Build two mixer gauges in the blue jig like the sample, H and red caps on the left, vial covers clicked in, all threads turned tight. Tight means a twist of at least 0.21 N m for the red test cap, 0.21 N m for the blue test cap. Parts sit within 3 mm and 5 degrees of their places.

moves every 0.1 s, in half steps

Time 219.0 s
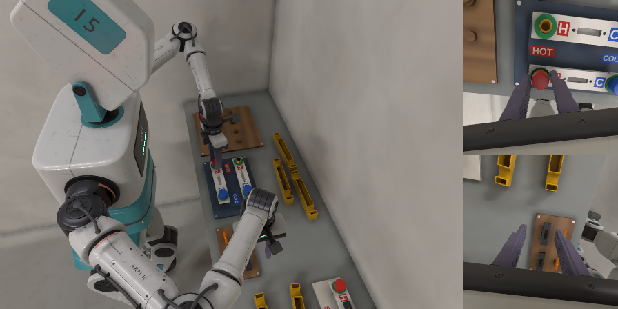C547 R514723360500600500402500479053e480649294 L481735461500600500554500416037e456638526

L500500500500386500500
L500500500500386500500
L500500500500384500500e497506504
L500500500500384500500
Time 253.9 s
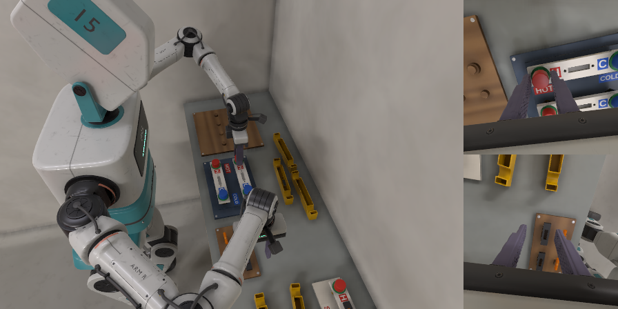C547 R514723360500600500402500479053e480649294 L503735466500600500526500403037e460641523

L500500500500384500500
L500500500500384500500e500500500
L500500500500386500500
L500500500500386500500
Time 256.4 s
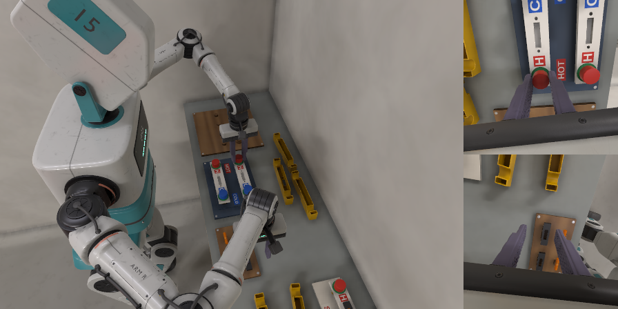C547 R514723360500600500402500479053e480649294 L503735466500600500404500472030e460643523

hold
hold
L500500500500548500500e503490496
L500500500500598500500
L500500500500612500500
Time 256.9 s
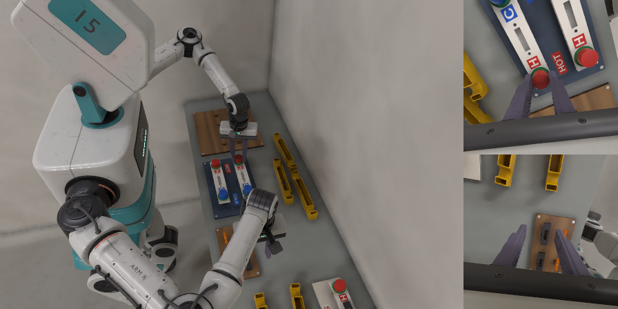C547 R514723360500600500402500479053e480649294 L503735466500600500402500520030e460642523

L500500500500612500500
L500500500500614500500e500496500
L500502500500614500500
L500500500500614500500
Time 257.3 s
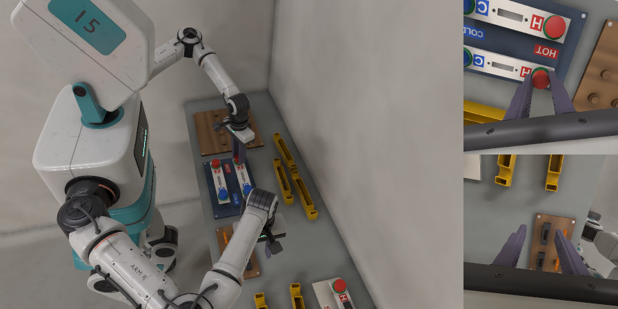C547 R514723360500600500402500479053e480649294 L503735466500600500452500588030e460642523

L500500500500614500500
L500500500500614500500e500494500
L500500500498614500500
L500502500500614500500
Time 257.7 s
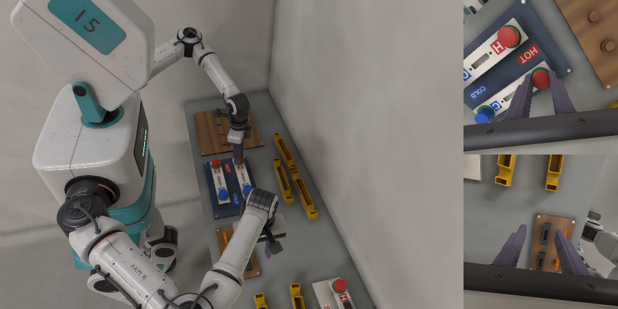C547 R514723360500600500402500479053e480649294 L503735466500600500536500593030e460642523

L500502500500614500500
L500502500500614500500e500496500
L500502500500614500500
L500500500500614500500
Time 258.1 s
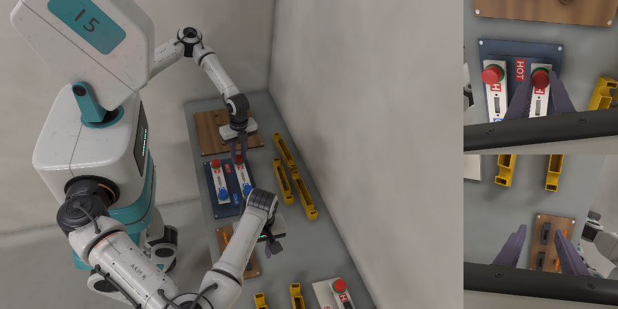C547 R514723360500600500402500479053e480649294 L503735466500600500595500531030e460642522

L500500500500614500500e500498500
L500500500500614500500
L500500500500614500500
L500500500500614502500e500498500
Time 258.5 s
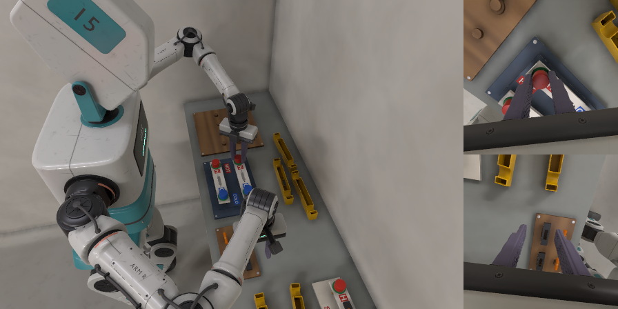C547 R514723360500600500402500479053e480648294 L503735466500600500585500447030e460642523

L500500500500614502500
L498500500500612500500
L498502500500614500500e500494500
L498502500500614500500
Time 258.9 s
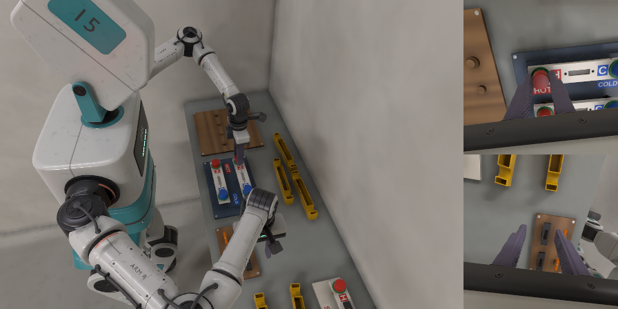C547 R514723360500600500402500479053e480649294 L503735466500600500514500401030e460641522

L498500500500614500500
L500500500500614500500
L500500500500606500510e503494496
L500500500500572500507
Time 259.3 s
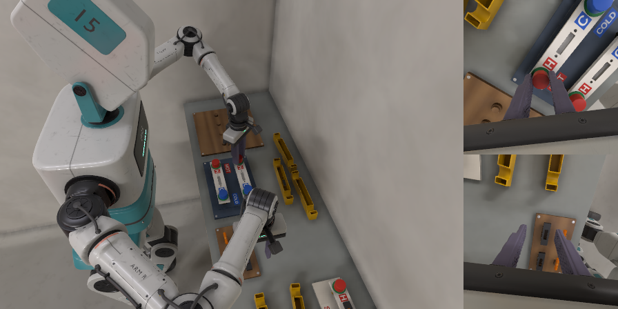C547 R514723360500600500402500479053e480649294 L503735466500600500438500421030e460641522

hold
L500500500500464500500
L500500500502412500500
L500500500500390500500
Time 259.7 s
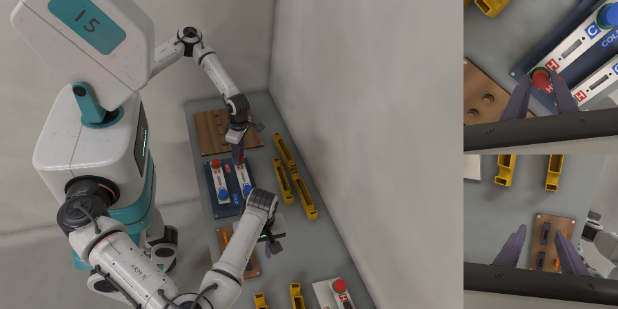C547 R514723360500600500402500479053e480649294 L503735466500600500471500404037e461641522

L500500500500384500500
L500500500500384500500e502496498
L500500500500384500500
L500500500500384500500
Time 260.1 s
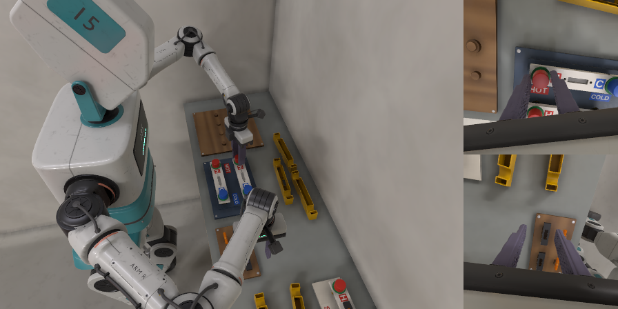C547 R514723360500600500402500479053e480648294 L503735466500600500557500418037e461641522

L500502500500386500500
L500500500500386500500e500498500
L500500500498384500500
L500500500500384500500
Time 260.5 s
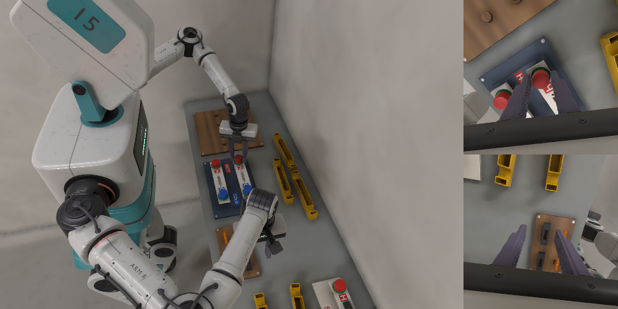C547 R514723360500600500402500479053e480648294 L503735466500600500600500492037e460642522

L500500500500386500500e500502500
L502498500500386500500
L500500500500384500500e500498500
L500500500500384500500
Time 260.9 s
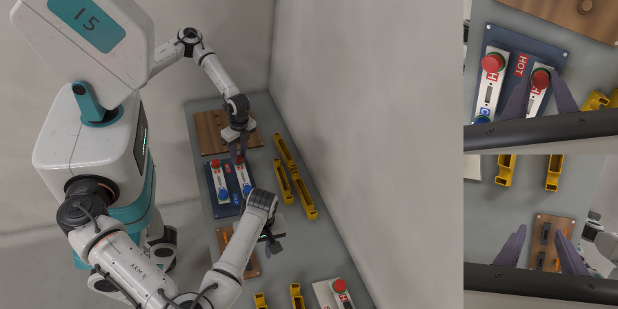C547 R514723360500600500402500479053e480648294 L503735466500600500569500572037e460642522

L500500500500386500500
L500500500500384500500e498500502
L500500500500384500500
L500500500500386500500
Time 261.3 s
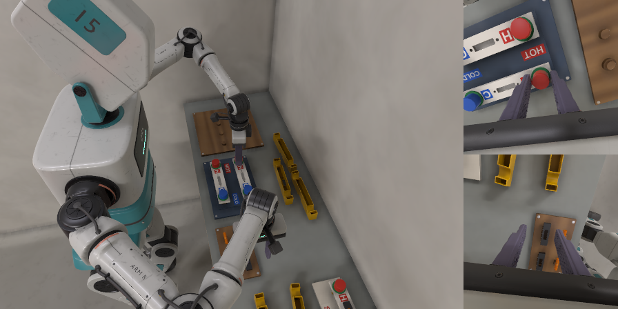C547 R514723360500600500402500479053e480649294 L503735466500600500488500599037e460642523

L500500500502386500500e502498498
L500500500502384500500
L500500498500384500500
L500500500500386500500
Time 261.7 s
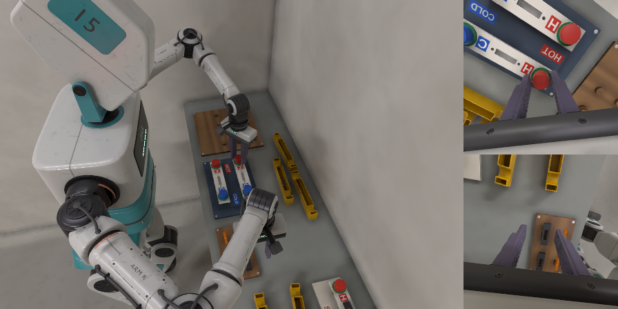C547 R514723360500600500402500479053e480649294 L503735466500600500416500554037e460643523

L500500502500386500463e500496500
L500500500500384500500
L500500498500392500500
L500502500500434500500
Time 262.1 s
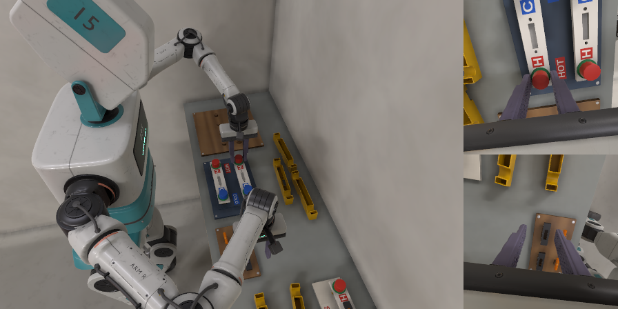C547 R514723360500600500402500479053e480648294 L503735466500600500403500476033e460643523

L500500500500478500500
hold
L500500500
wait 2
L500500500500548500500
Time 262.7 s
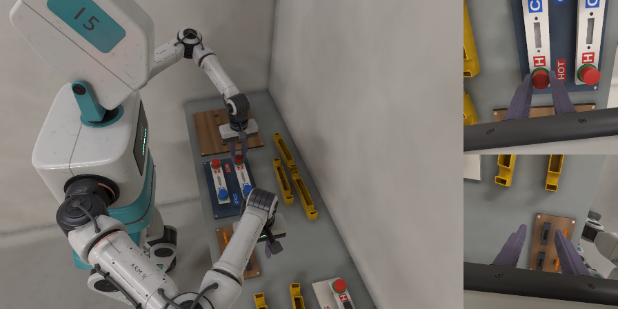C547 R514723360500600500402500479053e480648294 L503735466500600500404500472030e460643523

L500500500500598500500e503494496
L500500500500612500500
L500500500500614500500
L500500500500614500500
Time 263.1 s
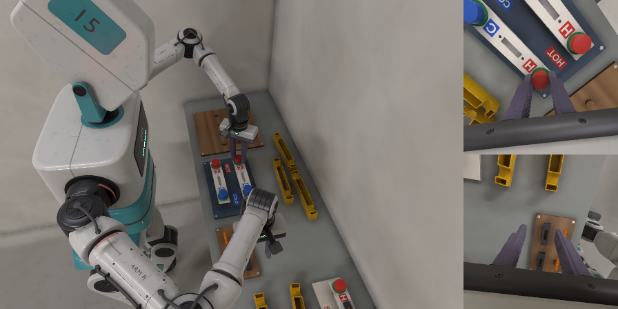C547 R514723360500600500402500479053e480649294 L503735466500600500413500550030e460643523

L500500500500614500500e500494500
L500500500500614500500
L500500500500614500500
L500500500498614500500
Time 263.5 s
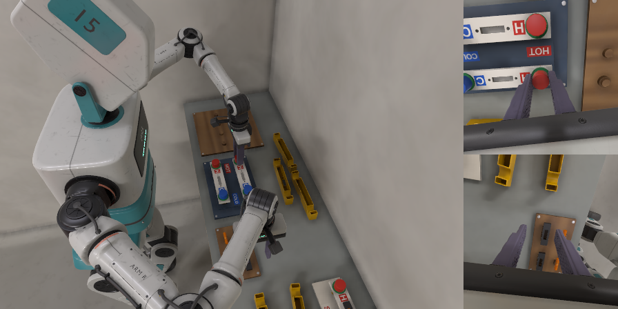C547 R514723360500600500402500479053e480649294 L503735466500600501483499598030e461642522

L500500500498614500500e498496502
L500500500500614500500
L500500498500614500500
L500500500500614500500e500498500
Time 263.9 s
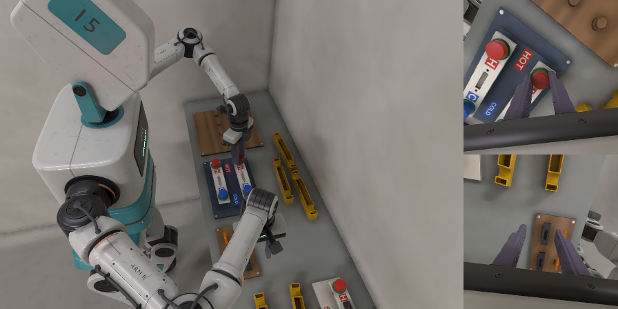C547 R514723360500600500402500479053e480649294 L503735466500600501565500576030e461642522

L500500500498614500500
L500500500500614500500
L500500498500614500500e500496500
L500500498500614502500
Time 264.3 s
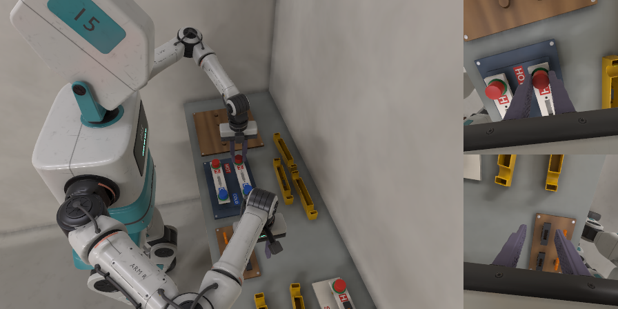C547 R514723360500600500402500479053e480649294 L503735466500600500600500499030e460642523

L498500498500614502500
L498500500500614500500
L498500500500614500500e500498500
L498500500500614502500
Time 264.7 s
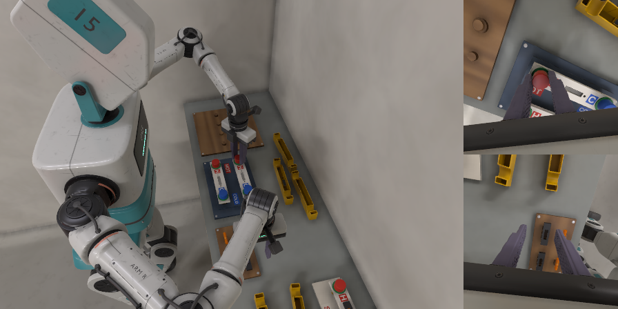C547 R514723360500600500402500479053e480648294 L503735466501600500564500423030e460642522

L498500500500614502500
L498500500500614502500e503496496
L498500500500614500500
L498500500500614500500
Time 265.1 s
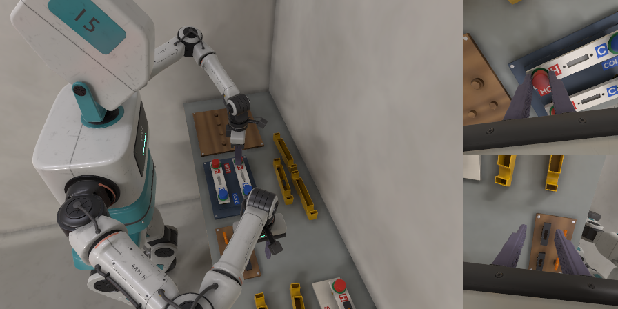C547 R514723360500600500402500479053e480649294 L503735466500600500481500402030e460641522

L498500500500606500510
L500500500500572502507e505494495
hold
L500500500500464500500
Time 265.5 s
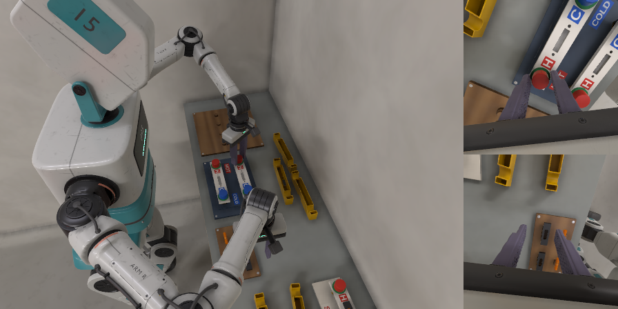C547 R514723360500600500402500479053e480648294 L503736466499600500434499425037e461641522

L500500500500412498500
L502500500500390500500
L500500500500384500500
L500500500500384500500e503496496
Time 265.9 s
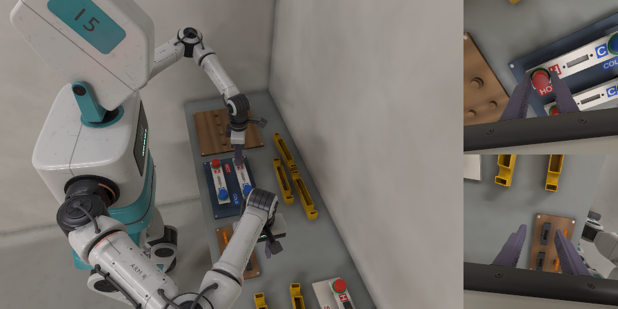C547 R514723360500600500402500479053e480649294 L503736466500600500504500400037e460642522

L500500500500384500500
L500498500500384500500
L500500500500386500500
L500500500500386500500e500498500
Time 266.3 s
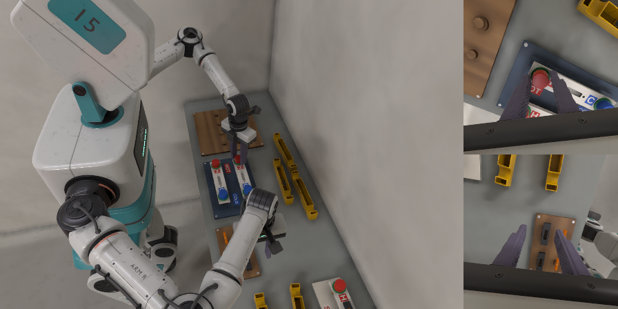C547 R514723360500600500402500479053e480649294 L503735466500600500580500440037e461642522

L500500502500384500500
L500500500500384500500
L500500500500384500500
L500500500500386500500e500500500
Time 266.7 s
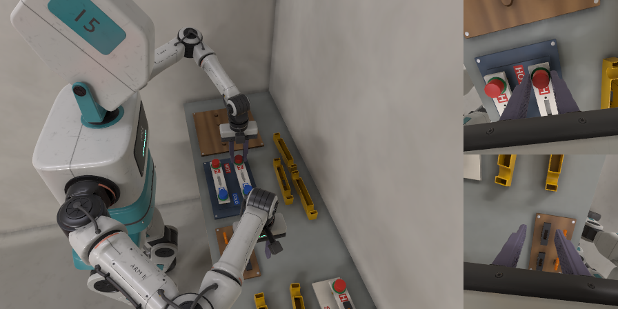C547 R514723360500600500402500479053e480649294 L503735466500600500597500525037e461642522

L500500500500386500500
L500500500500384500500e500498500
L500500500500384500500
L500500500500386498500
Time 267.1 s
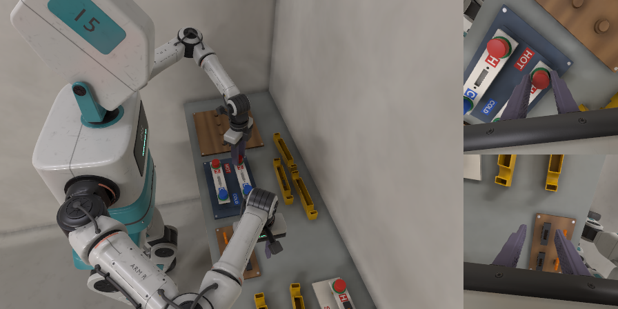C547 R514723360500600500402500479053e480649294 L503735466499600500542500591037e461642522

L500500500500386500500e500500500
L500500500500384500500
L500500500500384500500
L500500500500386500500e500500500
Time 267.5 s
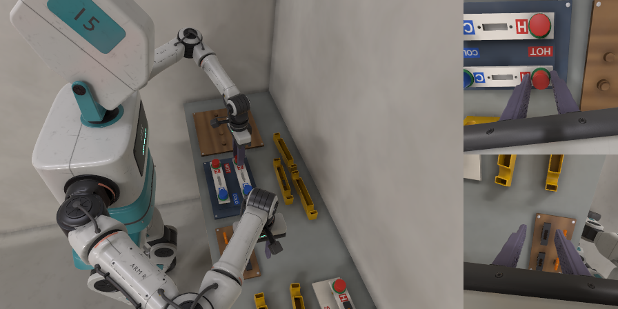C547 R514723360500600500402500479053e480648294 L503735466500600500457500590037e460643523

L500500500500386500500
L500500500500384500500
L500500502500384500463e498500502
L500500500500386500500
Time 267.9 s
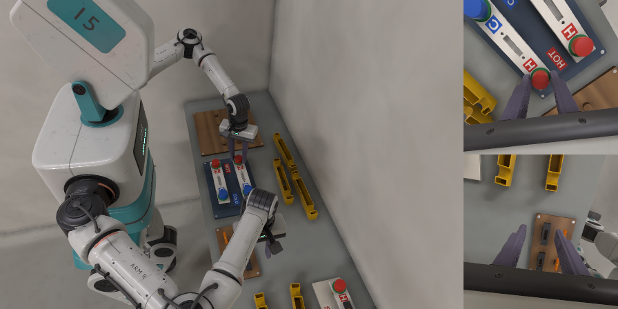C547 R514723360500600500402500479053e480648294 L503735466500600500403500523037e460643523

L500500498502394500500
L500500500502434502500
L500500500500476500500
hold
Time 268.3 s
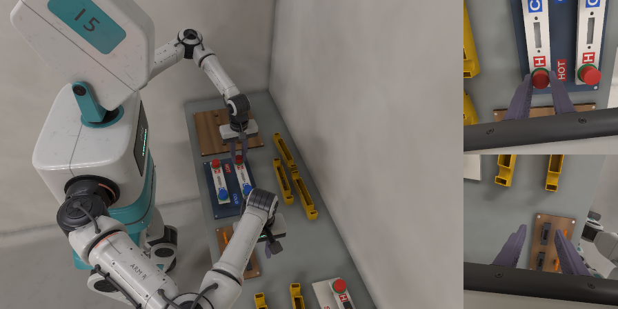C547 R514723360500600500402500479053e480649294 L503735466500600500404500472030e460643523

hold
hold
hold
L500500500500550500500
L500500500500598500500e500494500
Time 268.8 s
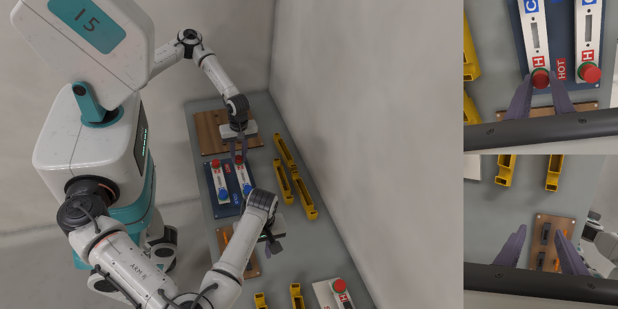C547 R514723360500600500402500479053e480649294 L503735466500600500401500487030e460644523

L500500500500612500500
L500500500500614500500
L500500500500614500500e503494496
L500500500500614500500
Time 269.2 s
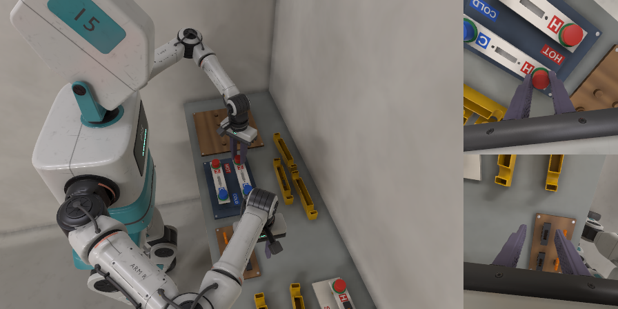C547 R514723360500600500402500479053e480649294 L503736466500600500426500567030e460642523

L500500500500614500500
L500500500500614500500
L500500500500614500500
L500500500500614500500e500494500
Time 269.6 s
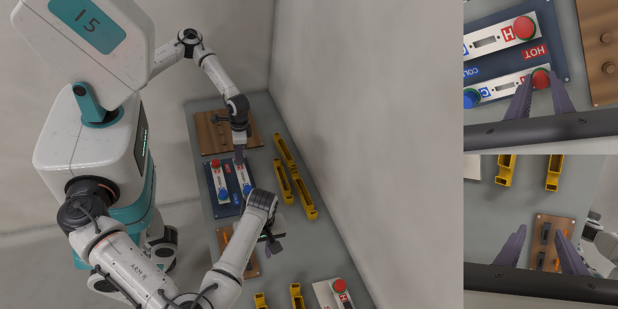C547 R514723360500600500402500479053e480649294 L503736466500600500505500600030e460643523

L500500500500614500500
L500500500500614500500
L500500500500614500500
L500500500498614500500e498496502
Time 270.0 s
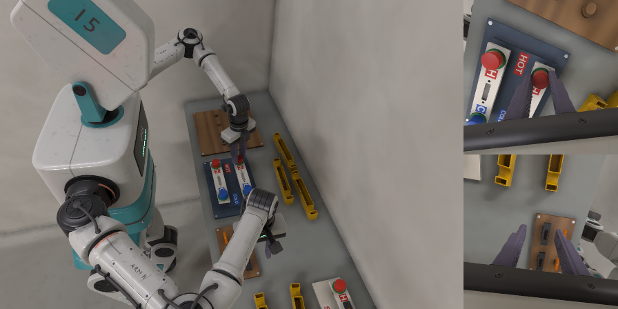C547 R514723360500600500402500479053e480649294 L503736466500600500580500560030e461643522

L500500500500614500500
L500500500500614500500
L500500500500614500500e503498496
L500500500500614500500
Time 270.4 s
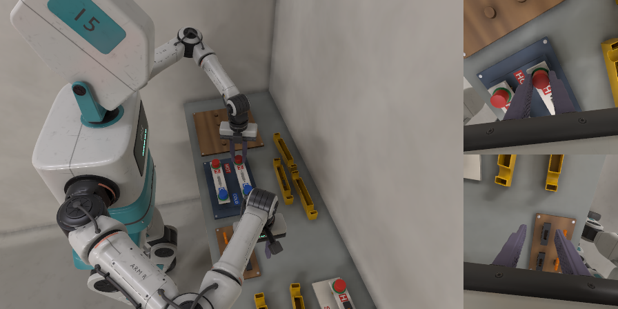C547 R514723360500600500402500479053e480649294 L503736466500600500597500477030e461642522

L500500500500614500500
L500500500500614500500
L500500500500614500500e500496500
L500500500500614500500
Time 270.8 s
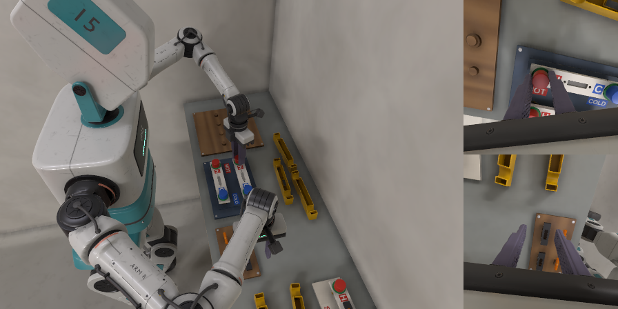C547 R514723360500600500402500479053e480648294 L503736466500600500545500411030e460642523

L500500500500614500500
L500500500500614500500e503496496
L498500500500614500500
L498500500502608500510
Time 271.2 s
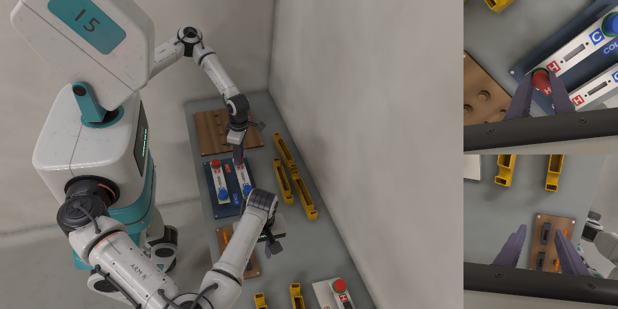C547 R514723360500600500402500479053e480649294 L503736466500600500460500408030e460641522

L500500500502574500507
hold
L500500500500466500500
L500500500500414500500e500496500
